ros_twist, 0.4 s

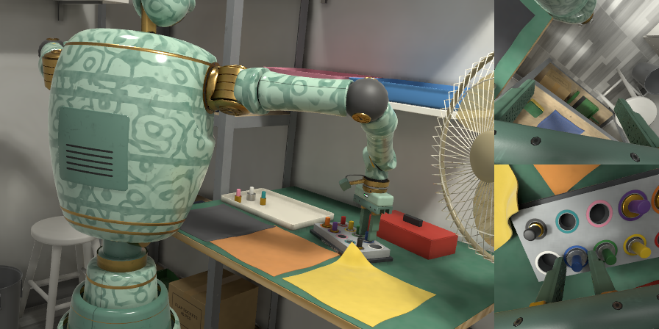R 276 -577 54, 1 2 -100, 76 65 2, 31. L 341 169 233, 0 0 -100, 0 100 0, 110. Base. Camera -1096 -669 519, 93 30 -22, 33 -94 8

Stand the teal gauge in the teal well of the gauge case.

right_twist: {linear: {x: 0.000, y: -0.001, z: 0.023}, angular: {x: 0.00, y: 0.00, z: 0.00}}
right_gripper: {position: 0.031}
left_twist: {linear: {x: 0.000, y: 0.000, z: 0.000}, angular: {x: 0.00, y: 0.00, z: 0.00}}
left_gripper: {position: 0.110}
cmd_vel: {linear: {x: 0.000, y: 0.000}, angular: {z: 0.000}}
